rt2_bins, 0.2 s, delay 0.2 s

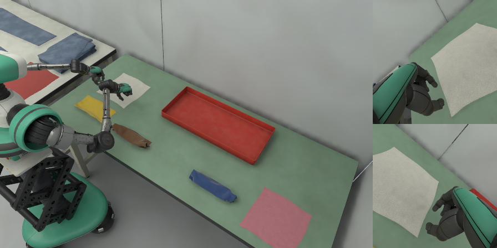R 601 -108 72, 9 0 -100, 100 -2 9, 16, tips 15 25 124, 15 69 125, 7 43 74, -10 40 66, -21 39 60. L 612 120 68, 8 -2 -100, -100 2 -8, 16, tips 15 -25 125, 15 -69 125, 6 -44 74, -10 -40 66, -21 -39 60. Base. Camera -229 -1110 1274, 55 36 -76, 57 -82 3

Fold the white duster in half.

0 146 127 121 129 133 127 211 128 128 128 128 128 128 128 128 128 128 128 128 128 128 128 147 127 121 128 133 128 213 128 128 128 128 128 128 128 128 128 128 128 128 128 128 128 128 128 128
